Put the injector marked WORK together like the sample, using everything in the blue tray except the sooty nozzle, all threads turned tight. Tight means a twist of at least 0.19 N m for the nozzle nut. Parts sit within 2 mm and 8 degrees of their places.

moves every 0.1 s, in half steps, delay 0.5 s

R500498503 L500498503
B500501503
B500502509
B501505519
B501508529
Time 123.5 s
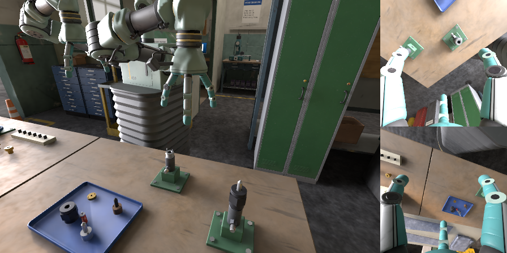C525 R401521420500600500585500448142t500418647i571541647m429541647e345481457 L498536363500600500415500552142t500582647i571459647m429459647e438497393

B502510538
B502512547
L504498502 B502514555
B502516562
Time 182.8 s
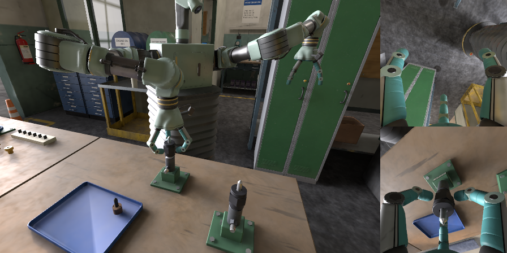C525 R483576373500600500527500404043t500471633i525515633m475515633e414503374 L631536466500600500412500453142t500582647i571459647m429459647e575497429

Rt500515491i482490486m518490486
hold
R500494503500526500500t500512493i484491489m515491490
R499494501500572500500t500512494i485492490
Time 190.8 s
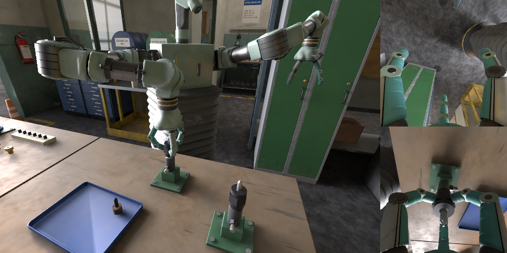C525 R483577373500600500427500432030t500476632i520511632m480512631e413508374 L631536466500600500412500453142t500582647i571459647m429459647e575497429

R500496503500656500500
R500496503500656500500
R500496503500656500500i488494493
R500496503500656500500t500508495
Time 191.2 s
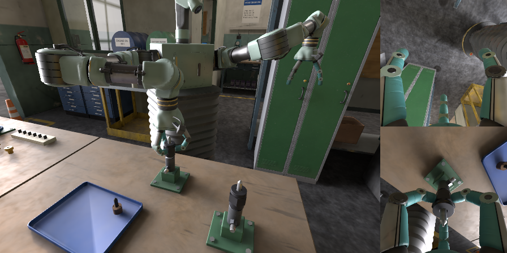C525 R483577373500600500401500514030t500476632i520511632m480512632e413512374 L631536466500600500412500453142t500582647i571459647m429459647e575497429

R500496503500654500500
R500496503500654500500
R500496503500656500500
R500496503500656500500
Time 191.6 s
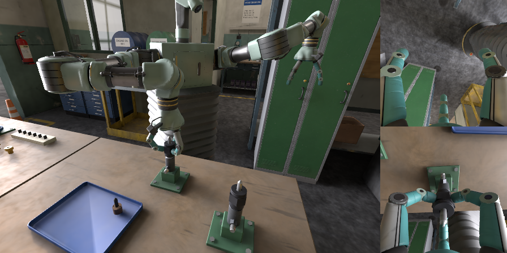C525 R483577373500600500448500585030t500476632i520512632m480512632e413517374 L631536466500600500412500453142t500582647i571459647m429459647e575497429

R500496503500656500500e507526499
R500496503500656500500
R500496503500656500500
R500496503500630500500t500504498i494497497m506496497
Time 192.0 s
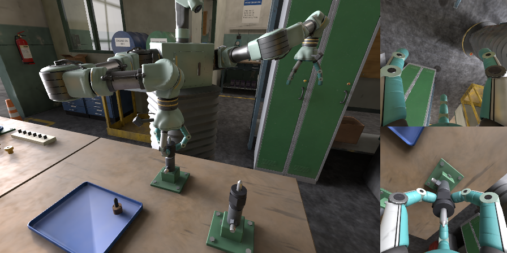C525 R483577373500600500532500595030t500476632i520511632m480512632e413522374 L631536466500600500412500453142t500582647i571459647m429459647e575497429

R500496503500586500500t500501500i499500500m501500500
R500496503500542500500t500498500i501501500m499501500
Rt500497500i502501500m498501500
Rt500496500i503502500m497501500
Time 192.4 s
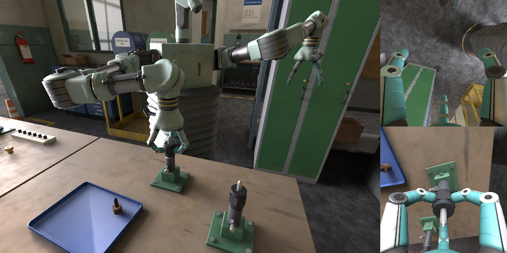C525 R483577373500600500594500535030t500476631i520511632m480512632e414527374 L631536466500600500412500453142t500582647i571459647m429459647e575497429

Rt500495500i505503500m495502500
Rm495502500
hold
R500498503500492500500
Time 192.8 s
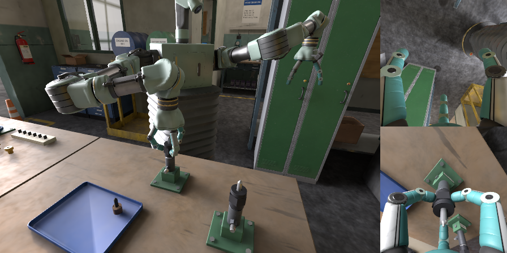C525 R483577373500600500599500488034t500475632i522512632m479513632e414531374 L631536466500600500412500453142t500582647i571459647m429459647e575497429

R500498503500452500500
R500498503500404500500
R500496503499366499500
R498496504500350500500
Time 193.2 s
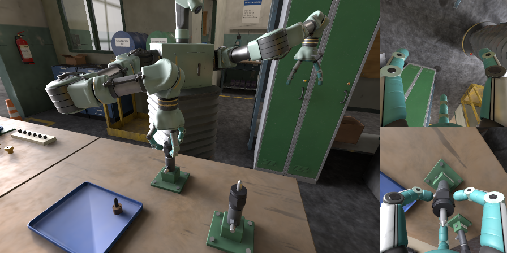C525 R483577373500600500599500487044t500470632i526515632m474515632e415531374 L631536466500600500412500453142t500582647i571459647m429459647e575497429

R500496503500346500500
R500498503500346500500
R500498503500346500500
R499498501500346500500
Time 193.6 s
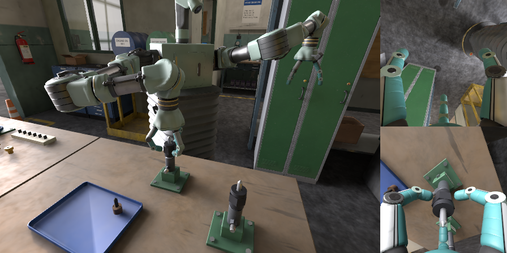C525 R483577373500600500598500518046t500469632i527515632m473515632e414529374 L631536466500600500412500453142t500582647i571459647m429459647e575497429

R499496501500344500500
R499496501500344500500
R500496503500344500500
R500498503500346500500
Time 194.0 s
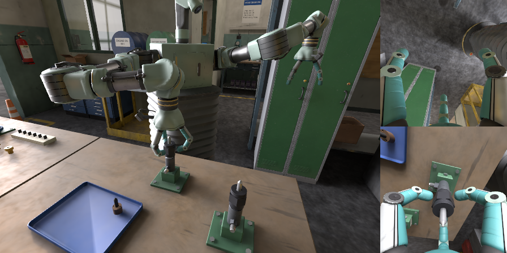C525 R483577373500600500550500587046t500469632i527515632m473515632e413524373 L631536466500600500412500453142t500582647i571459647m429459647e575497429

R500498503500346500500
R500498503500346500500
R499496501500344500500
R499496501500344500500
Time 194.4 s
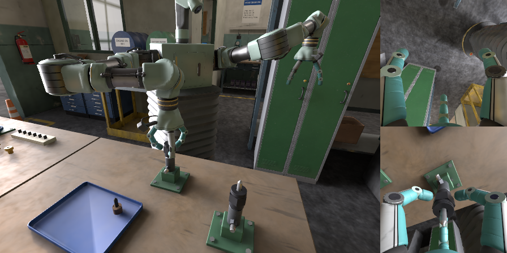C525 R483577373500600500465500594046t500469632i527515632m473515632e413518373 L631536466500600500412500453142t500582647i571459647m429459647e575497429

R499498501500344500500
R500498503500344500500
R500498503500344500500
R500496503500346500500
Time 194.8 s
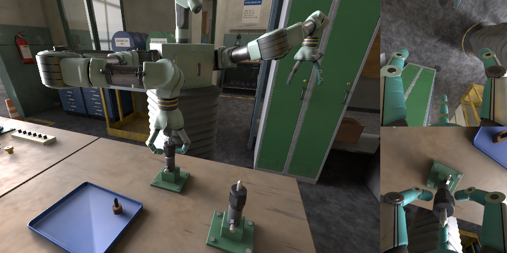C525 R483577373500600500406500533046t500469632i527515632m473515632e413514374 L631536466500600500412500453142t500582647i571459647m429459647e575497429

R501496501500346500500
R501496501500346500500
R500498503500344500500
R500498503500352500500t500503500i496498500m503498500
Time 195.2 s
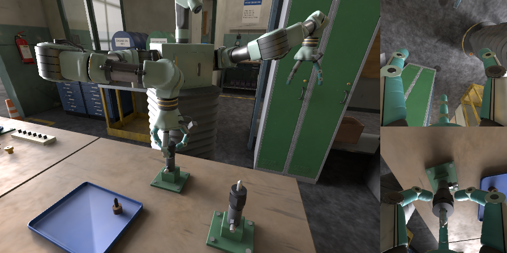C525 R483577373500600500415500448046t500469632i527515632m473515632e413509374 L631536466500600500412500453142t500582647i571459647m429459647e575497429

R500498503500390500500t500509500m504498500
R500496503500436500500i496498500
Rt500504500i496498500m504498500
Rt500497500i496498500m504498500
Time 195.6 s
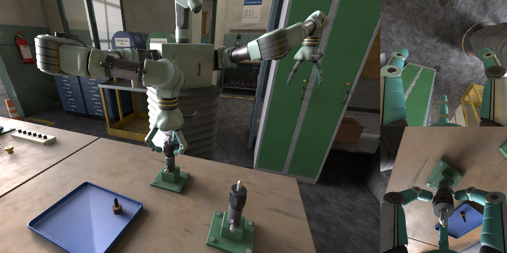C525 R483577373500600500486500401046t500469632i527515632m473515632e414505374 L631536466500600500412500453142t500582647i571459647m429459647e575497429

R500498500t500497500i496498500m504498500
Rt500501499i496498498m504498498
Rt500509496i488493493m511494493
Rt500515492i481489486m518490486
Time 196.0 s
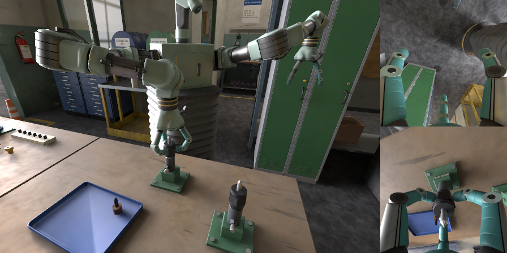C525 R483577373500600500543500410036t500476632i523513632m477513632e415502374 L631536466500600500412500453142t500582647i571459647m429459647e575497429

R500498503500526500500t500515492i481489485m519490486
R500496503500570500500t500513493i482490487m517490488
R500496503500614500500i482491488m516490489e500512497
R500496503500638500500t500511494i483492489m515491490
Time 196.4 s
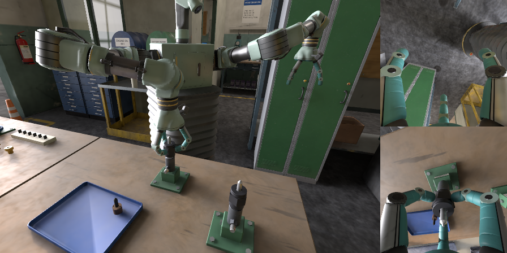C525 R483577373500600500545500411033t500474632i521512633m479512632e415502374 L631536466500600500412500453142t500582647i571459647m429459647e575497429

R500496503500648500500i484492489m514491490
R499496501499650501500t500510494i485493490m513491491
R499496501499652501500t500510495i486493491m513492492
R500496503499652501500t500509495m512492492
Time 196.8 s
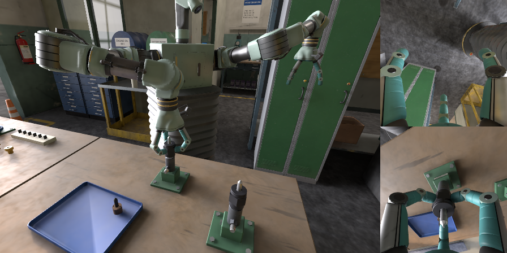C525 R483577373500600500525500403030t500476631i521511632m481512631e414503374 L631536466500600500412500453142t500582647i571459647m429459647e575497429

R500496503499652499500i486494491
R500496503499650499500
R500496503499650499500i487494492m512493493
R500496503500650500500
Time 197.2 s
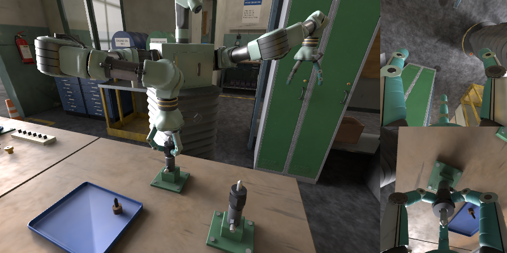C525 R483577373500600500446500416030t500476632i520511632m480512631e414506374 L631536466500600500412500453142t500582647i571459647m429459647e575497429

R500496503500652500500
R500496503500652500500t500508495m511493493
R498496504500652500500
R498496504500652500500
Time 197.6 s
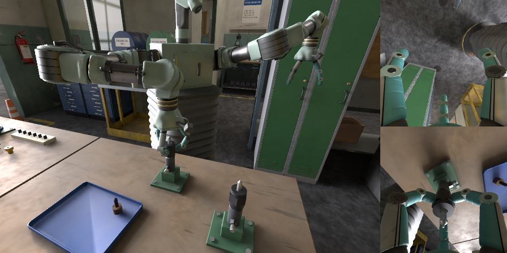C525 R483577373500600500401500486030t500476632i520511632m480512631e413511374 L631536466500600500412500453142t500582647i571459647m429459647e575497429

R500496503500650500500i487495492
R500498503500650500500e509524498
R500496503500638500500
R500496503500614500500
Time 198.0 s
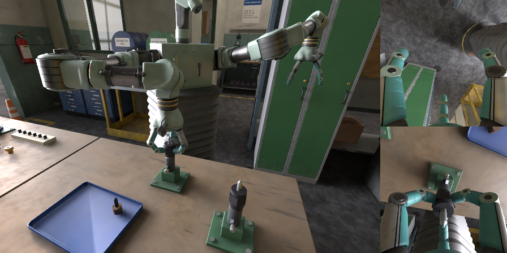C525 R483577373500600500425500566030t500476632i520511632m480512632e413515374 L631536466500600500412500453142t500582647i571459647m429459647e575497429

R500496503500592500500
R500496503500580500500
R500496503500576500500
R500496503500574500500
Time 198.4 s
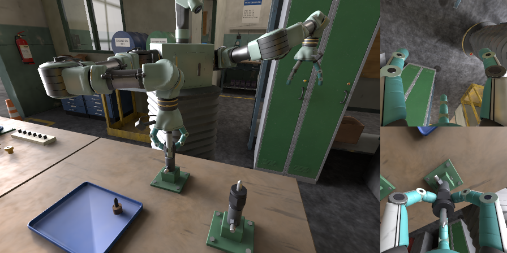C525 R483577373500600500500500600031t500476631i520512632m480511632e413520374 L631536466500600500412500453142t500582647i571459647m429459647e575497429

R500496503500574500500
R500496503500574500500
R500496503500566500500
R500496503500550500500t500509495i484498492m510489492
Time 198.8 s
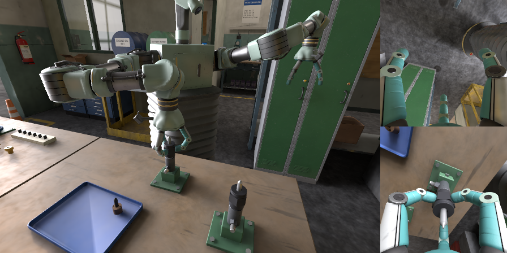C525 R483578373500600500552500586030t500476631i520511632m480512632e413523373 L631536465500600500412500453142t500582647i571459647m429459647e574497429

R500498503500496500500
hold
Rm509487492
hold
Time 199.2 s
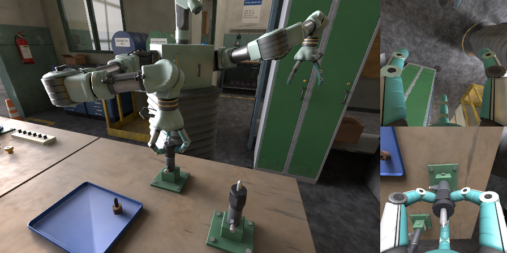C525 R483577373500600500582500558031t500476631i522509632m481515632e414526374 L631536466500600500412500453142t500582647i571459647m429459647e574497429

hold
R500496500500498500500t500508496i489497494m510491493
R501490501500494500500t500503499i495499498m504496498
R501472501t500499500i501500500m500500501
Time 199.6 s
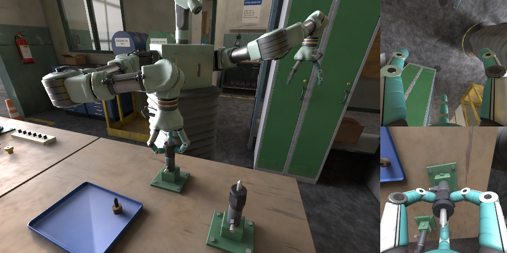C525 R483577373500600500584500555031t500476631i520510632m480514632e414526374 L631536466500600500412500453142t500582647i571459647m429459647e574497429

R501448501t500498500i502501500m499501500
R498412504t500497499i502501499m498502499
R497384508t500496499i502502499m496502499
R493366517t500494500i506504500m494503500
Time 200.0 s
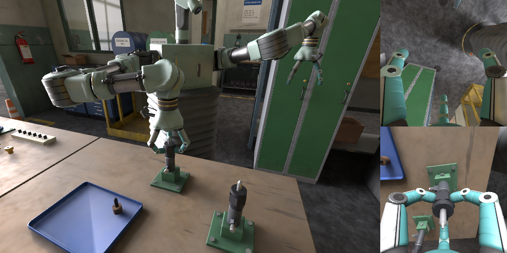C525 R483577373500600500582500557031t500476631i520510632m480513632e414526374 L631536466500600500412500453142t500582647i571459647m429459647e574497429

R492362524t500495501m495502500
R490380528
R488404529t500499501m498500500
R489436523
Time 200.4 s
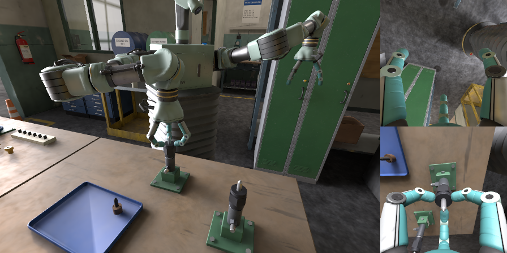C525 R483569373500600500581500558036t500473631i522512632m479514632e414522373 L631536465500600500412500453142t500582647i571459647m429459647e574497429

R493460517i500501500
R495478510
hold
hold
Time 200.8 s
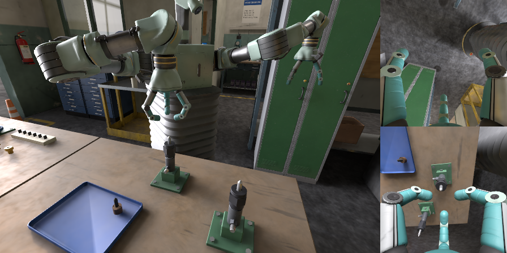C525 R482548376500600500581500558047t500468632i528515632m473517632e415509373 L631536466500600500412500453142t500582647i571459647m429459647e574497429

R500498503
hold
hold
hold
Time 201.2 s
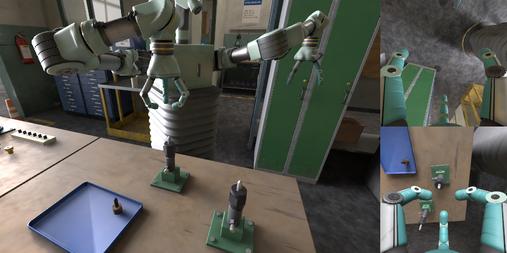C525 R481541378500600500581500558048t500468632i528516632m473516632e414504374 L631536466500600500412500453142t500582647i571459647m429459647e574497429

hold
hold
hold
hold
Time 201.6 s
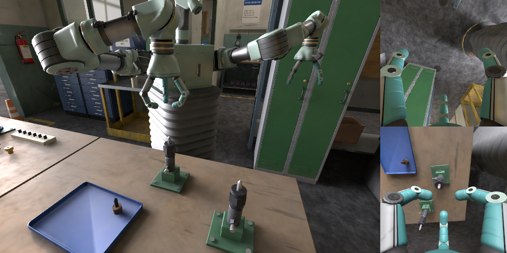C525 R481541378500600500581500558048t500468632i528516632m473516632e414504374 L631536466500600500412500453142t500582647i571459647m429459647e574497429

hold
hold
hold
hold
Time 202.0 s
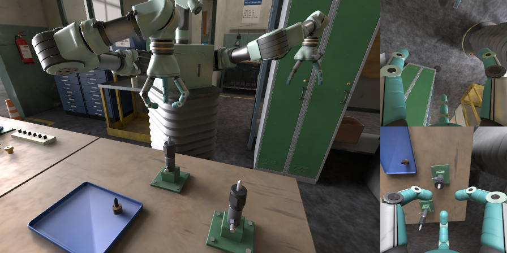C525 R481541378500600500581500558048t500468632i528516632m473516632e414504374 L631536466500600500412500453142t500582647i571459647m429459647e574497429

done
